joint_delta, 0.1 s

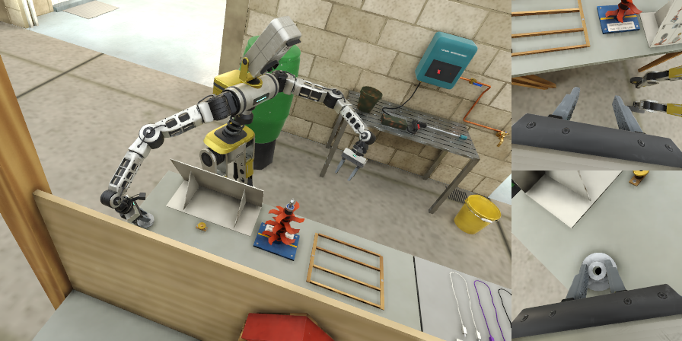R joints 126 123 -147 44 -65 89 -149, 39 -605 34, 17 55 -82, 96 -29 0, 30. L joints 87 32 -97 59 -59 70 -71, 576 145 219, -1 -50 -87, -100 1 0, 60. Torso joints 470. Base. Camera 812 -1104 1169, -37 65 -66, 76 62 18

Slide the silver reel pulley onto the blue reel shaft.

R484504524516493504509490 L501501500501500500500500 B500500500
